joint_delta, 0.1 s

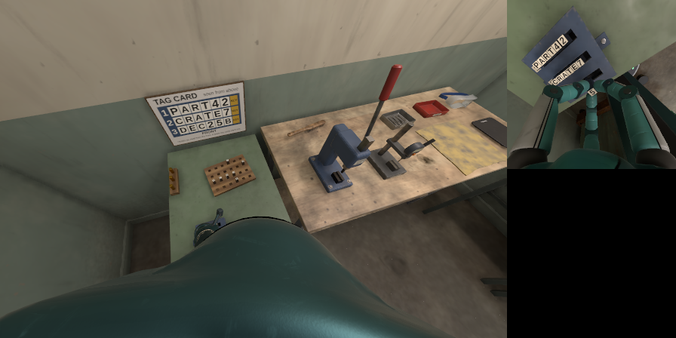R joints -65 -25 143 -13 -79 -165, 193 167 78, 4 -2 -100, -68 -74 -1, 10, tips 0 -13 153, 11 6 153, -13 7 152. Torso joints 757. Base. Camera 99 8 788, 53 7 -84, 12 -99 0

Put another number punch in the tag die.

R498492474497533509490t500506497i493497497m507495496 B500500500
